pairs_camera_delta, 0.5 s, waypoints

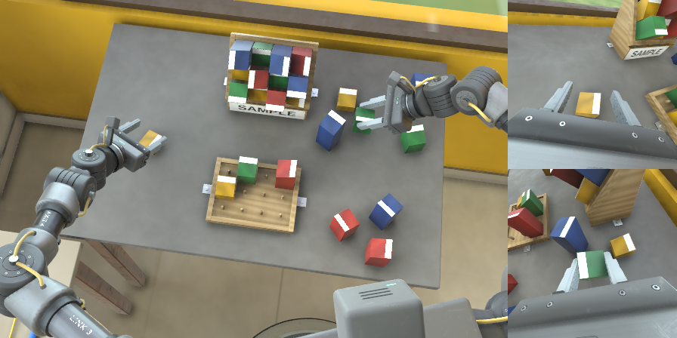R 264 -127 1427, -69 14 71, 19 -91 36, 43. L -252 -87 1433, 48 -42 77, 82 53 -21, 70. Base. Camera 1366, 0 -37 -93

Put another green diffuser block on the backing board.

R: position x=-40 y=-20 z=-132 rotation rx=+0.1 ry=-0.3 rz=-0.5 grip=-17 | L: position x=+0 y=+0 z=+0
